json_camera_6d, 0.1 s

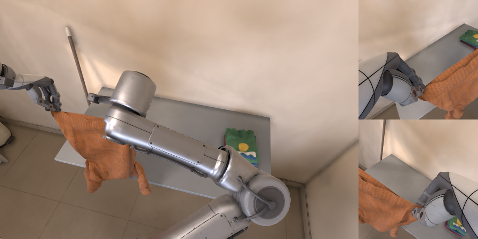R -146 16 660, -23 71 66, 9 -66 74, 0, tips 19 50 131, 17 64 136, 5 57 134, -11 54 132. L -400 -33 693, 13 78 62, -36 62 -70, 0, tips 20 -55 130, 23 -62 137, 6 -58 136, -11 -51 132. Base. Camera 1104, 1 -62 -79
{"right": {"position": [-0.146, 0.016, 0.660], "rotation": [-0.968, -0.231, -0.094, 0.086, -0.663, 0.743], "gripper": 0.000, "thumb": [0.019, 0.050, 0.131], "index": [0.017, 0.064, 0.136], "middle": [0.005, 0.057, 0.134], "ring": [-0.011, 0.054, 0.132]}, "left": {"position": [-0.400, -0.033, 0.693], "rotation": [0.926, 0.130, -0.354, -0.355, 0.616, -0.703], "gripper": 0.000, "thumb": [0.020, -0.055, 0.130], "index": [0.023, -0.062, 0.137], "middle": [0.006, -0.058, 0.136], "ring": [-0.011, -0.051, 0.132]}, "base": [0.000, 0.000, 0.000]}

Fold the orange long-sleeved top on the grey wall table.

{"right": {"position": [-0.146, 0.016, 0.660], "rotation": [-0.968, -0.231, -0.094, 0.086, -0.663, 0.744], "gripper": 0.000, "thumb": [0.021, 0.074, 0.118], "index": [0.022, 0.040, 0.126], "middle": [0.006, 0.050, 0.130], "ring": [-0.011, 0.054, 0.132]}, "left": {"position": [-0.400, -0.033, 0.693], "rotation": [0.926, 0.130, -0.354, -0.355, 0.616, -0.703], "gripper": 0.000, "thumb": [0.022, -0.077, 0.117], "index": [0.021, -0.037, 0.126], "middle": [0.006, -0.046, 0.129], "ring": [-0.011, -0.052, 0.132]}, "base": [0.000, 0.000, 0.000]}
